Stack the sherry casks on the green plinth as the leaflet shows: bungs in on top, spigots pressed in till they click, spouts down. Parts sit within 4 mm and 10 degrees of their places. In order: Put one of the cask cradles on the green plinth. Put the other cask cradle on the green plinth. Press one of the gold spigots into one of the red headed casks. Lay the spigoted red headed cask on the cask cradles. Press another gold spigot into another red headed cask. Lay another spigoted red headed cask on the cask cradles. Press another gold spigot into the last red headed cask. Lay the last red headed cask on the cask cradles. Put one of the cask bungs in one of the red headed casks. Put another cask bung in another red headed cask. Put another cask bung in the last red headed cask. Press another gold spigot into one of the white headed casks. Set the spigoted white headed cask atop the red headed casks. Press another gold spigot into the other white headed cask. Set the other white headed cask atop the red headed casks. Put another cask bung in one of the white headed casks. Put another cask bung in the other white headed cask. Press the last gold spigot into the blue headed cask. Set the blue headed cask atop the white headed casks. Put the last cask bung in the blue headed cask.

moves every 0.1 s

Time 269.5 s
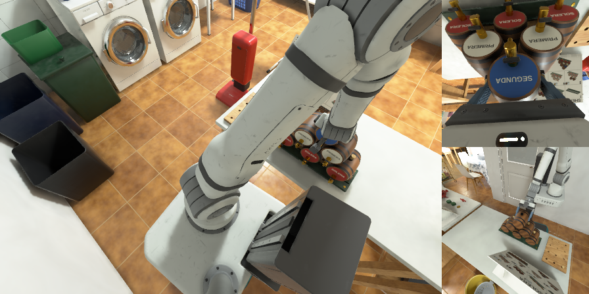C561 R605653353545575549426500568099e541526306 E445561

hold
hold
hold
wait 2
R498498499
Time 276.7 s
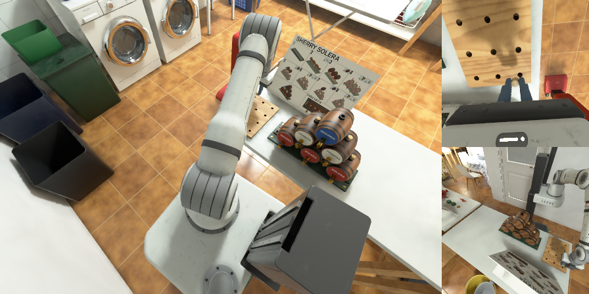C561 R549696440500600500426499567016e526575371 E445561

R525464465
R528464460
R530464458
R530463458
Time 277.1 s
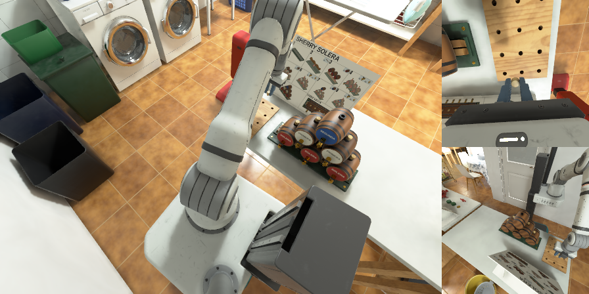C561 R560681425499600501426499567018e531559360 E445561

R530462459
R530462460
R530462460
R530462460
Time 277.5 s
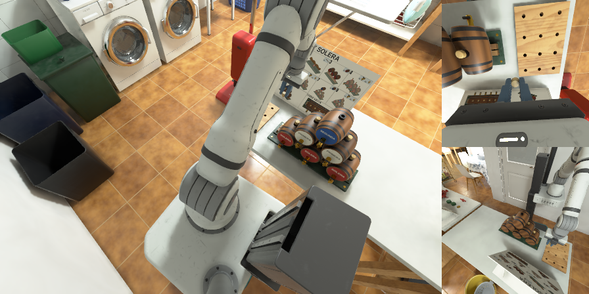C561 R573664407499600501426499567016e535545346 E445561

R530462460
R530462460
R531463460
R531465459
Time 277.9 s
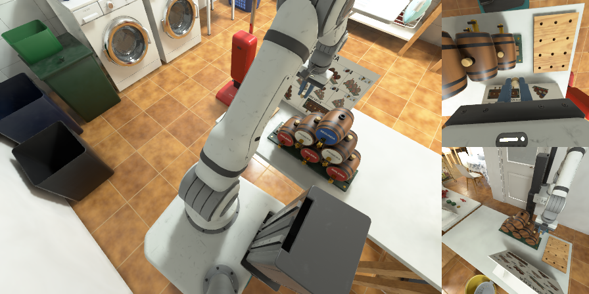C561 R586649391499600501426499567016e536535333 E445561

R531466458
R531468457
R531471455
R531474455
